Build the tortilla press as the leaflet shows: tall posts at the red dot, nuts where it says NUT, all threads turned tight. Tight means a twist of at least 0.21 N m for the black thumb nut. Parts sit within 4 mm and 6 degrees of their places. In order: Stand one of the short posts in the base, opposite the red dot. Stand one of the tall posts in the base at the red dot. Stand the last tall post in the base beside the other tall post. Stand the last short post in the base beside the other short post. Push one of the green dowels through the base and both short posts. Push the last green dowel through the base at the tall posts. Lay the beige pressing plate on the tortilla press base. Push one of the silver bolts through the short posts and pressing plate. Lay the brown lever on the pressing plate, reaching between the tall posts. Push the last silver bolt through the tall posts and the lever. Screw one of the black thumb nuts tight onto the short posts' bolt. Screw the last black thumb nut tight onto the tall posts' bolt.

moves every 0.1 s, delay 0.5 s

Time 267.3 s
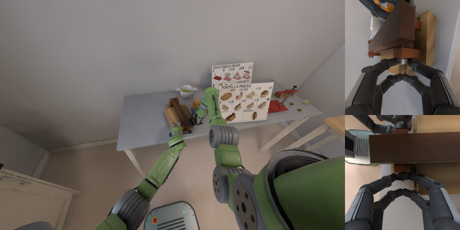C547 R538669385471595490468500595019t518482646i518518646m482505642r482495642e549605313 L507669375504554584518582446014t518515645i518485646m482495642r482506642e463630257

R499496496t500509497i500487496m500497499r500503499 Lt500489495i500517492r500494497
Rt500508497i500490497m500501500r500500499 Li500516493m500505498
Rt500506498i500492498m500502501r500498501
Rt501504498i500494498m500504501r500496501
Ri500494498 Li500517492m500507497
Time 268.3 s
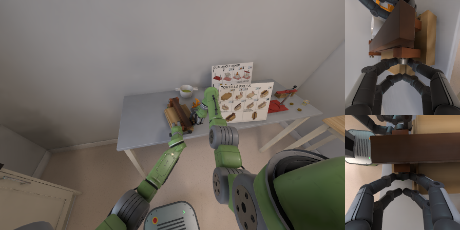C547 R538669385471595491468499595022t518481647i518519647m482509644r482491644e549605313 L506669375504553584518583447015t518515646i518484646m482494642r482506642e463630256

R500500495523500508500t500497500i500502499m500503500r500497500 L499497500480500493500t500501500i500499500m500498500r500502500
R500500495531500511500t500496500i500503499m500504500r500496500 L499497501471500490500t500503499i500497499m500496500r500504500
R500501495536500513500t500495500i500506499m500512501r500488501 L499497502466501488500t500505500i500495500m500489503r500510503
R500502496540500514500t500497500i500504500m500512502r500488502 L499497503462501487500t500506500m500488503r500512503
R501502497540500513500i500502500m500511502r500489502 L498497503463500487500t500504500m500489503r500511503
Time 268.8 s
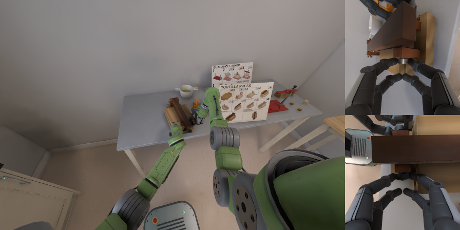C547 R538668385469595496468493594025t518480647i518521648m482509644r482491644e549604312 L506668375505558581520579442020t518518646i518482646m482493642r482507643e463630257

R501502497532501511500i500499500 L497497502470500490500t500501500
R501501498521501507500 L497499500480500493500m500496501r500504501
R500500498511501504500m500502500r500498500 L498498499490500497500
L499498498497500499500
hold
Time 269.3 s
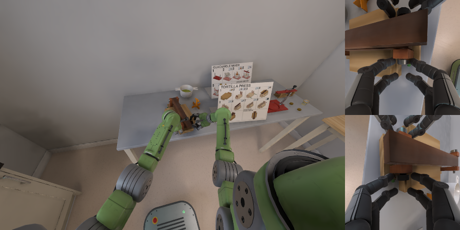C547 R538667386450572548475435572035t518475647i518526647m482520646r482480645e550623284 L507668376520590539531532410031t518524646i518477646m482482645r482518645e465616277

hold
hold
hold
R499501501
R499501501
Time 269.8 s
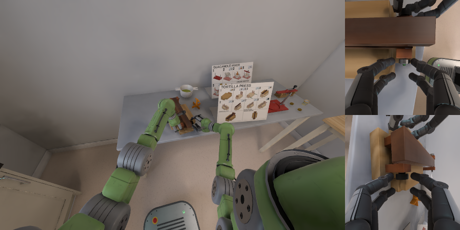C547 R538667385446552565483417552035t518475647i518525647m482525646r482475646e549632270 L507668375527595516532507406031t518524646i518477646m482477646r482523646e466603291

hold
hold
R499499498
hold
R499499499500499499500t500505500i500495500m500496500r500504500 Lt500496500i500504500m500504500r500496500
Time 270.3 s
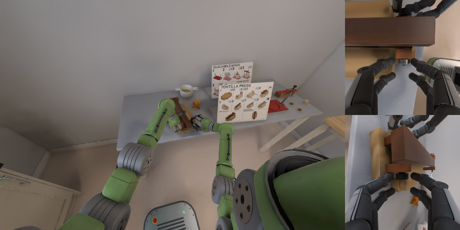C547 R538668386445552565483417553035t518475647i518525647m482525646r482475646e549632271 L507668375527595516532507406031t518524646i518477646m482477646r482523646e466603291

R499499500499499499500 L500499497501500500500
R499499500496499498500t500505500i500495500m500496500r500504500 L500499497504500501500t500496500i500504500
R499498499492500497500t500505500i500494500m500496500r500504500 L500500497508500503500t500496500i500504500m500504500r500496500
R499497499485500495500i500499500m500496501r500504501 L500500497514500505500t500496500i500504500m500504500r500496500
R498498500477500492500t501500500m500496501r500504501 L500500497521500507500t500498500i500504500
R498497501470499489500t500514494i500477490m500481492r500519492 L500500496528500509500t500485494i500522490m500520491r500480491
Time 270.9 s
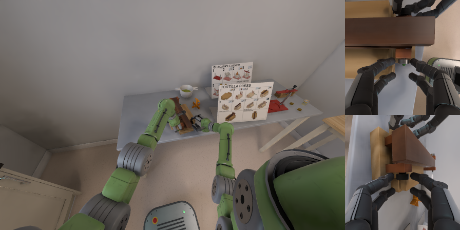C547 R538668386445553565482417553030t518477647i518523647m482523646r482477646e549632271 L507668375527595516532507406028t518522646i518478646m482478646r482521646e466604292

R498497502464499487500t500527486i500459477m500464479r500536479 L500501496533500511500t501472485i500539476m500537477r500463477
R499497502463500487500t500529484i500457474m500465477r500535477 L500501497534500512500t501474486i500537477m500532480r500468480
R499497502466501488500t500526488i500462480m500479488r500521488 L500500497532500511500t500477489i500536480m500522488r500478488
R499497501472500490500t500523489i500466483m500483491r500517491 L500499497527500509500t500476488i500537479m500523487r500477487
R500496500479500492500t500522490i500467484m500485492r500515492 L500499497520500506500t499475487i500539477m500525485r500475485
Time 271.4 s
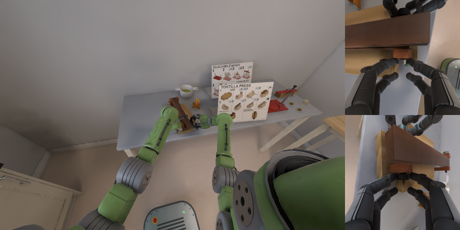C547 R538668386451573548475436572024t518481647i518521647m482518647r482482647e550626279 L507668375519590539531533411021t518518647i518482647m482484646r482516646e466612281

R500497499488500495500t500521491i500469485m500486493r500514493 L500499497513500504500t500475488i500538478m500524485r500476485
R500497499495500498500t500520492i500470486m500487494r500513494 Lt500480491i500532484m500518490r500482490
Rt500519493i500471488m500488495r500511495 Li500531485m500517491
Rt500518493i500473488m500490495r500510495 Lt500481492i500530485r500483491
Rt500516493i500475489m500492496r500508496 Lm500516491
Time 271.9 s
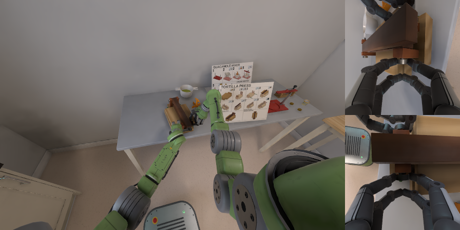C547 R538669385468595496467492594020t518483646i518519646m482505641r482495641e550606308 L507668375505560580520578440016t519515645i518483646m482495642r482505642e463628260

R499498499501500500500t500508497i500487495m500496498r500504498 L499498498t500490497i500516494m500509496r500491496
R499498498502500500500t500500499i500499500m500499500r500501500 L499498498499500499500t500500499i500501500m500501500r500499500
R500498498506500502500t500499500i500501500m500501500r500499500 L499498498495500498500t500501499i500499500m500499500r500501500
R500499497511500504500t500499500i500501500m500501500r500499500 L499498499490500496500t500501499i500499499m500499499r500501499
R500500496520500507500t500499500i500502500m500502500r500498500 L499498500481500493500t500501499i500499499m500498499r500502499
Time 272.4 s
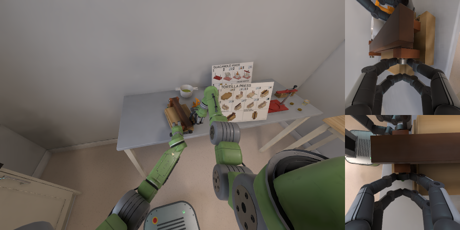C547 R538668385470595489467501594020t518483646i518519647m482505642r482494642e549600315 L507668375503553584518583447016t518516646i518483646m482495642r482505642e463631257

R500501496530500511500t500498500i500502500m500502500r500498500 L498498501472500490500t500502500i500498500m500498500r500502500
R500501495537500513500t500494500i500506499m500511502r500489502 L498497502466500488500t500506500i500495500m500490502r500510502
R500501495541500515500i500504499m500514503r500487503 L499497502462500487500t500506501i500496500m500488503r500512503
R500501496540500514500t500497500i500502499m500513503r500487503 L499497502462500487500t500504501m500488504r500512504
R501502497532501511500m500509502r500491502 L498497502469500489500t500500501m500492503r500508503
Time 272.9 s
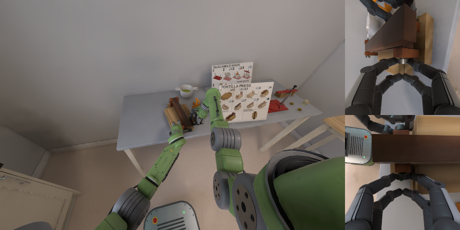C547 R538668386467594500467488594025t518480647i518521647m482507642r482492642e550604310 L507668375505562579521576439022t518518646i518481647m482493642r482507642e463629258

R501501498523501508500 L497497501479500492500r500505501
Rm500503501r500497501 L498498500489500496500m500497500r500503500
R500499498504500502500 Lm500498500r500502500
hold
R499500498e500523501 Le499511499
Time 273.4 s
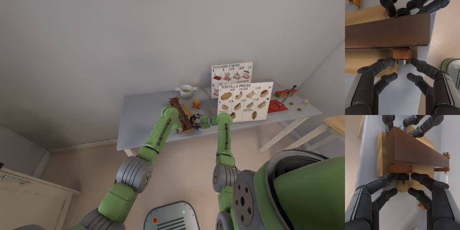C547 R538668386448565555477427564034t518475647i518525646m482521645r482479645e550625279 L507668376522593529532522408032t518525646i518477646m482480645r482519646e466611282

Re499525500 Le499510500
hold
L499500499
hold
hold
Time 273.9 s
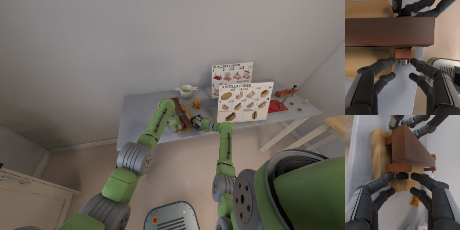C547 R538668386445553564482417553034t518475647i518525646m482524646r482475646e549630272 L507668375527595516533507406031t518523647i518477646m482477646r482523646e466603292

hold
R499498498 L500498498
hold
L499499498
L499499498
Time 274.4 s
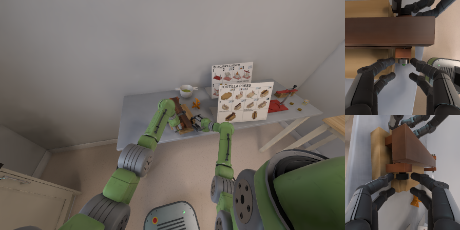C547 R538668386445553564482417553034t518475647i518525646m482525646r482475646e549636272 L507668375527595516533507406031t518523647i518477646m482477646r482523646e466605291

hold
Rt500501500m500499500 Lt500499500i500501500
R500499499t500505500i500496500m500495500r500504500 L500499499501500500500t500495500i500505500m500504500r500496500
R500499500499500499500 L500499499502500500500t500495500
R500499501494500497500t500505500i500496500m500495500r500504500 L500499498506500502500t500495500i500505500m500504500r500496500
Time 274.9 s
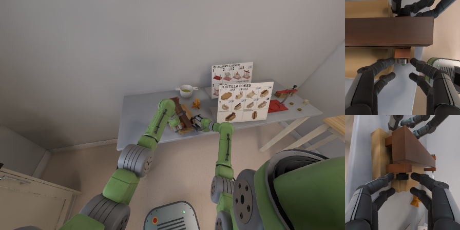C547 R538668385445553564482417553034t518475647i518525646m482525646r482475646e549636271 L507668375527595516533507406031t518523647i518477646m482477646r482523646e466605291

R499498500487500495500t500505500i500496500m500495500r500504500 L500500497512500504500t500495500i500505500m500504500r500496500
R499497500476500492500i500496500r500504500 L500501497522500508500t500499500i500500501m500504500r500496500
R498496502465500488500t500502500i500498500m500498500 L500501496533500512500t500497499i500503499m500502500r500498500
R498496503459500486500t500516493i500477491m500479491r500521491 L500501496538500513500t500482492i500525488m500522490r500478490
R499497502460500485500t501528485i500462479m500464479r500536480 L500501497538500513500t500474487i500536480m500532482r500468482
R499497502465500486500t501526487i500465481m500469482r500530483 L500501498534500511500
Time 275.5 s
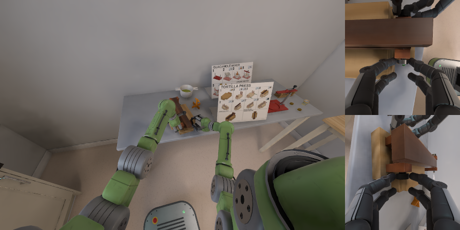C547 R538668386446556562480419556026t518480647i518522646m482520646r482479646e549635273 L507668375526595520532511406022t518519647i518481647m482480646r482520646e466607289

R499497501472500489500t500523490i500469486m500483491r500517492 L500500497527500509500t500479490i500531484m500516492r500484492
R499496500481500493500t500519492i500474489m500487494r500512495 L500499497519500506500t500481491i500529485m500514493r500486493
Rt500517493i500477491m500490496r500509496 Lt500480491i500530485m500515493r500485493
R500498499498501499500t500515494i500480492m500493497r500506497 Lm500515492r500485492
Rt500512496i500483495m500496499r500503499 L500498498501500500500
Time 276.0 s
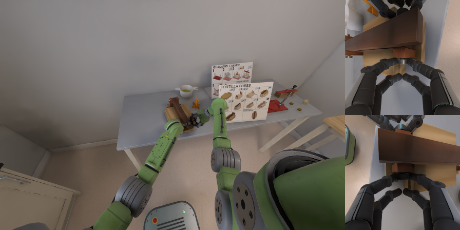C547 R538668386461590517469469590020t518483646i518519646m482505641r482494641e550618299 L507668375509574567525563427017t519516646i518482646m482495641r482505641e464625266

R499498498t500510497i500486496m500499500r500501500 Lt500481491i500528486m500514493r500486493
Rt500509497i500488496m500500501r500499501 Lt500482492i500527487m500513494r500487494
Rt500507498i500490497m500502501r500497502
R499499499501500500500t500504498i500494498m500501500r500499500 Lt500490496i500515494m500507497r500493497
Rt500501500i500499500m500499499r500501499 L499498498500500499500t500499500i500502500m500501500r500499500
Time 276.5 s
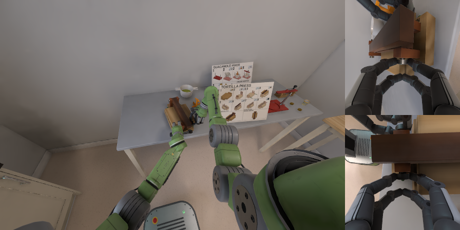C547 R539668385471595490467500594020t518483646i518519646m482505642r482494642e549604314 L507668375503554584518583447017t519516646i518483646m482495642r482505642e463632257

R499499498505500502500t500499500i500501500m500500499r500501499 L499498499496500498500t500501500i500499500m500499500r500501500
R500499497511500504500t500499500i500502500m500501500r500499500 L499498499490500496500t500501500i500498500
R500500496519500507500t500499499i500502500m500502500r500498500 L499498500482500494500t500501499i500498499m500498499r500502499
R500500496528500510500t500498500i500503500m500503501r500497500 L499498500474500491500t500502499i500498499m500498499r500502499
R500501495534500512500t500493500i500506500m500512502r500489502 L498497501468500489500t500505500i500495500m500491502r500510502
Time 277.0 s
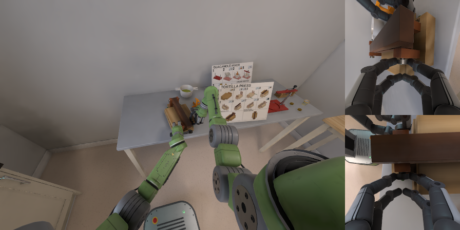C547 R538668386471595490467500594022t518482647i518520647m482507643r482491644e549605314 L507668375503553585518583447018t518517646i518483646m482494642r482506642e463633257

R501501495539500514500t500494500i500505500m500514503r500488503 L498497502463500487500t500506500i500497500m500488503r500512503
R501502496541500514500t500497500i500502500m500513503r500488503 L498497503461500487500t500504501i500497501m500488504r500512504
R501502497535501512500i500499500m500508502 L498497502468501489500t500501501m500492503r500508503
R501502498525501508500m500505501r500495501 L498498501477501492500t500499501m500495502r500505502
R501500498514500504500 L498500499487500495500t500499500m500497501
